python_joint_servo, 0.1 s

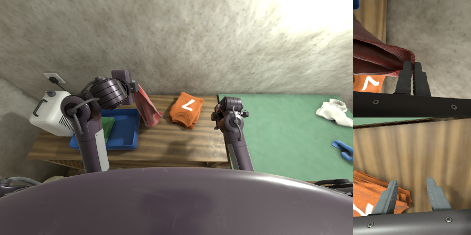R joints -5 4 -7 111 14 -97 -96, 443 -211 152, 14 0 -99, -99 0 -14, 44. L joints 5 2 3 135 -67 -87 -23, 504 179 385, 78 2 -63, 63 2 78, 4. Torso joints 846. Base. Head 0 60. Camera 121 0 780, 50 0 -87, 0 -100 0
right.servo_j([-0.092, 0.066, -0.127, 1.931, 0.248, -1.697, -1.675])
right.gripper.move(0.044)
left.servo_j([0.092, 0.037, 0.057, 2.355, -1.162, -1.521, -0.400])
left.gripper.move(0.004)
torso.move(0.846)
base.move(0.000, 0.000, 0.000)
head.move(-0.001, 1.048)

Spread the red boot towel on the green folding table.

right.servo_j([-0.092, 0.066, -0.126, 1.930, 0.247, -1.695, -1.675])
left.servo_j([0.130, -0.071, 0.095, 2.374, -1.155, -1.565, -0.515])
left.gripper.move(0.000)
head.move(0.000, 1.047)
